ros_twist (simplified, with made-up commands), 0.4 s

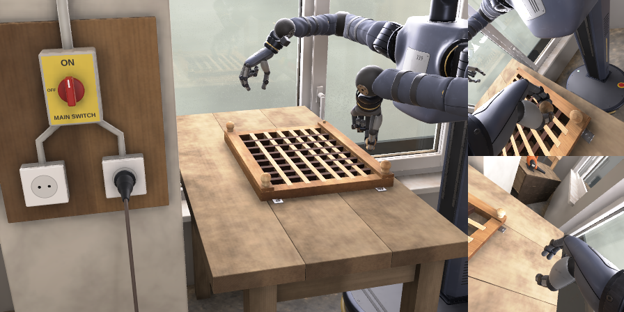R 495 -399 137, 0 0 -100, 100 -9 0, 40, tips 15 19 125, 24 74 125, 6 74 125, -10 41 66, -21 39 59. L 319 160 100, 0 1 -100, 41 91 1, 13, tips 15 -33 124, 24 -61 125, 6 -61 125, -10 -42 56, -22 -42 51. Base. Camera 932 1355 587, -18 -91 -37, -98 20 -2

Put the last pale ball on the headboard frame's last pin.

right_twist: {linear: {x: 0.000, y: 0.000, z: 0.000}, angular: {x: 0.00, y: 0.00, z: 0.00}}
right_gripper: {position: 0.040}
right_thumb: {thumb_x: 0.000, thumb_y: 0.000, thumb_z: 0.000}
right_index: {index_x: 0.000, index_y: 0.000, index_z: 0.000}
right_middle: {middle_x: 0.000, middle_y: 0.000, middle_z: 0.000}
right_ring: {ring_x: 0.000, ring_y: 0.000, ring_z: 0.000}
right_little: {little_x: 0.000, little_y: 0.000, little_z: 0.000}
left_twist: {linear: {x: -0.013, y: -0.254, z: 0.000}, angular: {x: 0.00, y: 0.00, z: 0.11}}
left_gripper: {position: 0.001}
left_thumb: {thumb_x: 0.000, thumb_y: 0.000, thumb_z: 0.000}
left_index: {index_x: 0.000, index_y: 0.000, index_z: 0.000}
left_middle: {middle_x: 0.000, middle_y: 0.000, middle_z: 0.000}
left_ring: {ring_x: 0.000, ring_y: 0.000, ring_z: 0.000}
left_little: {little_x: 0.000, little_y: 0.000, little_z: 0.000}
cmd_vel: {linear: {x: 0.000, y: 0.000}, angular: {z: 0.000}}
